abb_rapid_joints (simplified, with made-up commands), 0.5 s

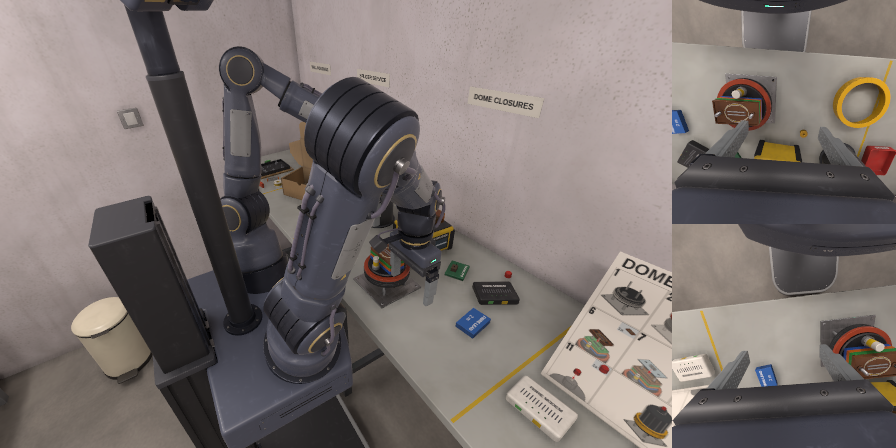R joints -11 10 5 127 -26 52 33, 325 -171 1026, 0 0 -100, -1 100 0, 100. L joints -46 21 -25 112 -12 57 30, 376 98 1061, 1 0 -100, -1 100 0, 100. Torso joints 573. Base. Camera -55 -584 1548, 37 75 -54, 88 -48 -7
T_ROB_R: MoveAbsJ [-10.7,9.8,5.1,126.6,-25.9,52.0,33.0], v10, fine, tool0;
T_ROB_R: g_MoveTo 100.3;
T_ROB_L: MoveAbsJ [-46.3,20.7,-24.9,111.6,-12.0,57.4,30.1], v10, fine, tool0;
T_ROB_L: g_MoveTo 100.3;
Set_torso [573.1];
Set_base [0.0,0.0,0.0];

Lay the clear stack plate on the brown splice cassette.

Set_base [-20.8,107.3,-3.7];
